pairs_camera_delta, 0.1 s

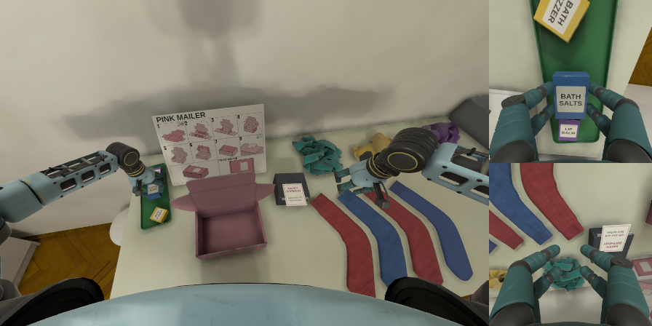R 319 70 537, 0 43 90, -100 -1 0, 28, tips 19 -22 131, 19 22 131, -19 22 131, -19 -22 131. L -373 104 715, 0 58 81, -96 23 -17, 43, tips 19 30 131, 19 -29 131, -19 -29 131, -19 30 131. Base. Head 0 54. Camera 1464, 0 -58 -81

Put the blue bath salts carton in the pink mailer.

R: position x=+0 y=+0 z=+0 grip=+1 index index_x=+0 index_y=+0 index_z=+0 middle middle_x=+0 middle_y=+0 middle_z=+0 ring ring_x=+0 ring_y=+0 ring_z=+0 | L: position x=+5 y=-14 z=-44 rotation rx=-0.1 ry=+0.3 rz=+0.4 grip=-14 thumb thumb_x=+0 thumb_y=-8 thumb_z=-2 index index_x=+0 index_y=+15 index_z=-4 middle middle_x=+0 middle_y=+15 middle_z=-4 ring ring_x=+0 ring_y=-15 ring_z=-4 | base forward=+0 left=+0 turn_left=+0.0
